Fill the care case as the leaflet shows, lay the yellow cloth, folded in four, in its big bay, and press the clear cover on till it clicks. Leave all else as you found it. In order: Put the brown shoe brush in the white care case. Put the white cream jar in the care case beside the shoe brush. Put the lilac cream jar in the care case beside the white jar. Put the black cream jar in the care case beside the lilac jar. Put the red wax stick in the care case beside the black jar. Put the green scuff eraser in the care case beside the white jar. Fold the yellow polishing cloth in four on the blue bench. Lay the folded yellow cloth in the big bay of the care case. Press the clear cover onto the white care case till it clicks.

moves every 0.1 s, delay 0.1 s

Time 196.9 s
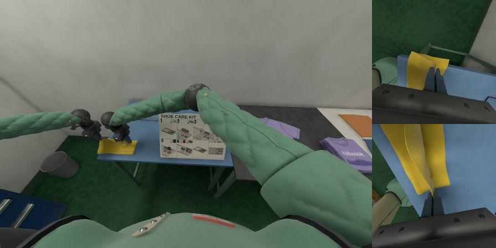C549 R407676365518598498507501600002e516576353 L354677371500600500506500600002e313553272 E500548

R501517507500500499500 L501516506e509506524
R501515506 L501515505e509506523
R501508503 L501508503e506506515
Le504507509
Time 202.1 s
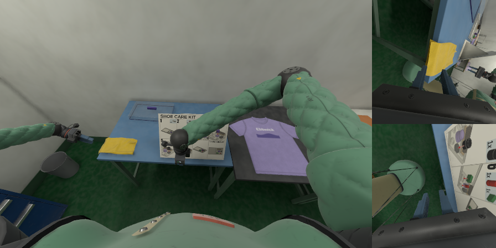C549 R495662323500600500509500600026e607560357 L339679369582557495557418496035e314568273 E500548

L505507498499499488500
L507511499499499483503
L507513500499499481500
L507513499499499481504
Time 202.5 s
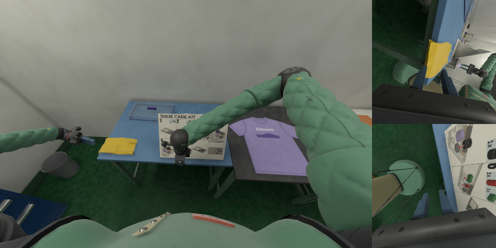C548 R495661323500600500509500600026e607560357 L341683369591541495541409498038e317574278 E500548

L508512499500499481500
L509511498500499481500
L510510497499499481500
L511508497499499486500
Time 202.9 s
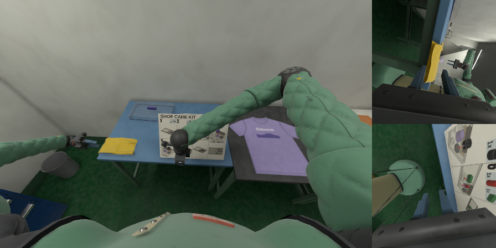C549 R495661323500600500509500600026e607560357 L344689368599513496513401499039e325590286 E500548

L513505498500499493500
L513501499500499498503
L513499499500500500500
L512498499e507504509
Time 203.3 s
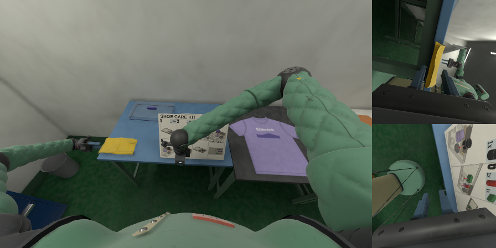C549 R495661323500600500509500600026e607560357 L349692368600503497503400500041e329598288 E500548

L511498499
L508498499
L505499499
L502498499
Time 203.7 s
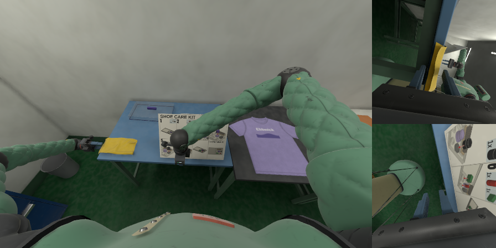C549 R495662323500600500509500600026e607561357 L352692368600503497503400500042e328597288 E500548

hold
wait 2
L502495499500500500495
L502493499500500500491
L499493499
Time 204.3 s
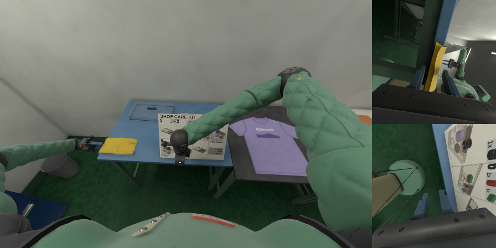C549 R495662323500600500509500600026e607561357 L353692368600503497503400500037e328596288 E500548

L496493499500500500496
L496492499
L497492499500500500496
L501493499
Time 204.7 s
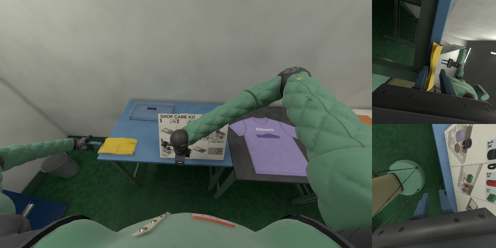C549 R495662323500600500509500600026e607561357 L351689368600503497503400500029e327595287 E500548

L504494499500500500496
L505495499
L505496499
hold
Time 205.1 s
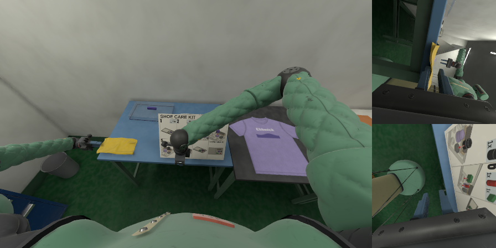C549 R495662323500600500509500600026e607561357 L352688368600503497503400500021e326593286 E500548

hold
L501498498
hold
hold
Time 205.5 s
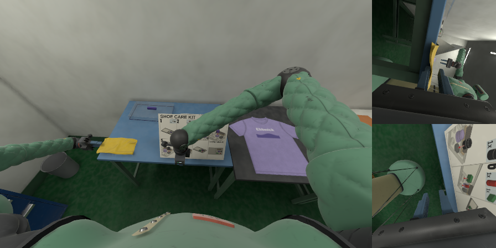C549 R495662323500600500509500600026e607561357 L353687368600503497503400500021e326593286 E500548

L501499499500500501489
L501500499500500501479
L501501499
L501501499
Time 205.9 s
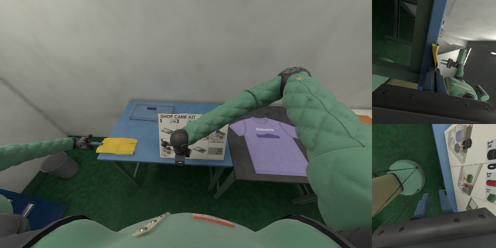C549 R495662323500600500509500600026e607561357 L352688368600504497504400500003e326593286 E500548

hold
hold
hold
L504489499501500508500
L506480500501500516500
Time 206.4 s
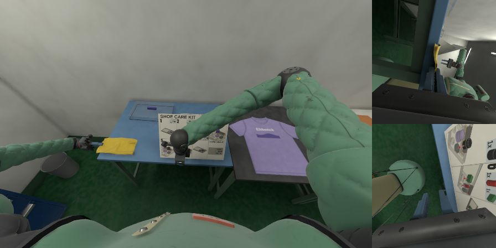C549 R495662323500600500509500600026e607561357 L352689368600504497504400500003e326594286 E500548

L505474499501500520500
L507472499501500522500
L507471500501500524500
L507472501501500524500e487465482
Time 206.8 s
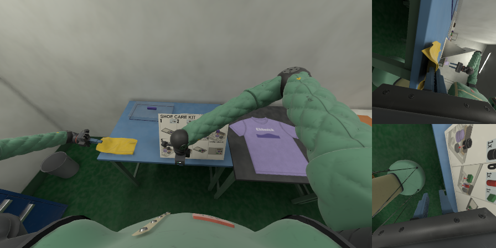C549 R495662323500600500509500600026e607561357 L355680368595530497530405499003e317576276 E500548

L507473501500500523500e491469487
L508472501500500523500e493475487
L509473501501500522500
L511473502501500521500
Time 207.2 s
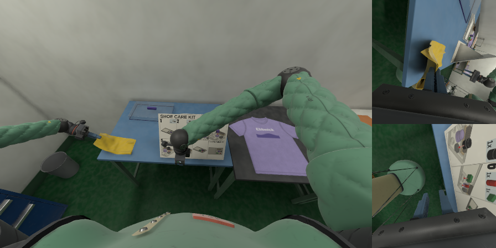C549 R495662323500600500509500600026e607561357 L358669369579562498562421498003e311561266 E500548

L514470502500500519500
L517467504500501517500
L520466504500501516500
L524464505500501517500
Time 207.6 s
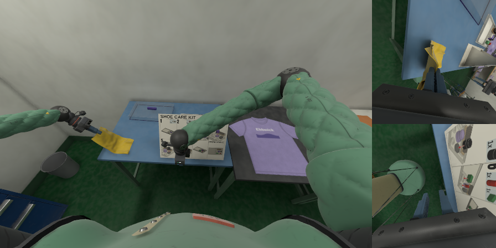C548 R495662323500600500509500600026e607561357 L364657371558582498581442497003e309555260 E500548

L526463506501501518500
L526464507501501518500
L527464508500500518500
Re498501501 L528465511500500518500e509488535
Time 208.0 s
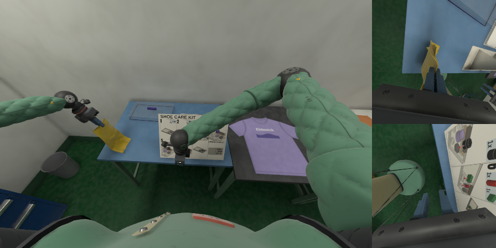C548 R495662323500600500509500600026e607561357 L374642374535594499594465496003e309551262 E500548

L528469515500501516500e512487541
L528472519500501514500e515487545
L529476522500500510500
L529480525501500505500
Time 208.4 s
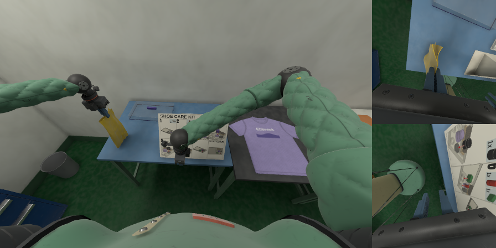C549 R494661323500600500509500600026e607560357 L386628381511599499599489495003e313545276 E500548

L530483529501500502500
L529487532500500502500
L529490533500501502500
L529490534501501502500
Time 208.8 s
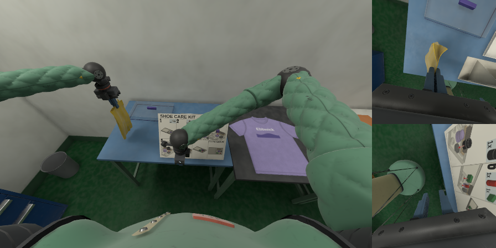C549 R494661323500600500509500600026e606560357 L398621393506600500600494495003e321541293 E500548

L529490534501500502500e530493546
L529490533501500502500
L529491530501500502500
L529492527500500502500
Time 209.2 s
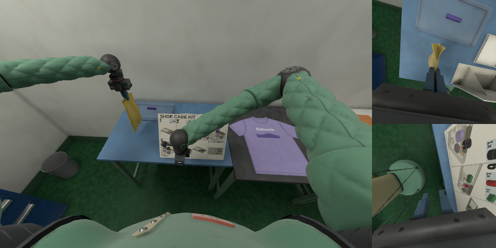C549 R494661323500600500508500600026e606560357 L410618408503600500600497495003e332538310 E500548

L530493523500500502500
L530496518
L531497514501500501500
L529497510e526500526
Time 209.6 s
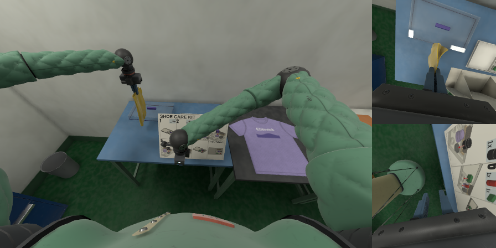C549 R494661323500600500509500600026e605560356 L423616419500600499600500495003e342537323 E500548

L527498507e523501522
L526498505e522501520
L525499503
L524499502
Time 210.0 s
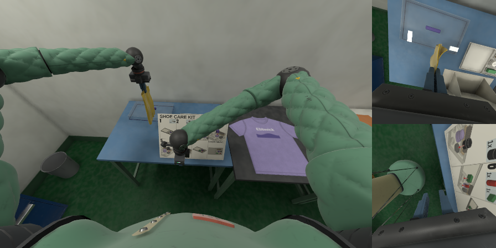C549 R494661322500600500508500600026e605560357 L434615423500600500600500495003e350536330 E500548

L524500501
L523500501
L519499501
L514499500
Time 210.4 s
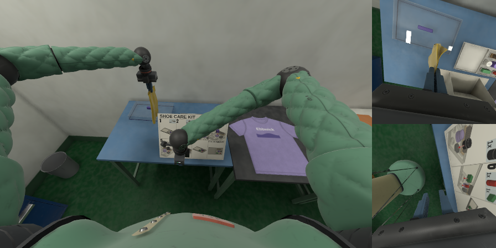C549 R494661322500600500509500600026e605560357 L444616424500600500600500495003e356536335 E500548

L508499499
hold
L501498499
hold
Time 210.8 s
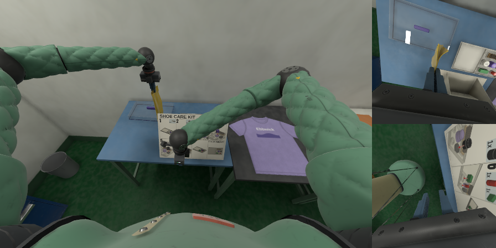C549 R494661322500600500509500600026e605560356 L448616424500600500600500495003e358536337 E500548

hold
hold
hold
hold
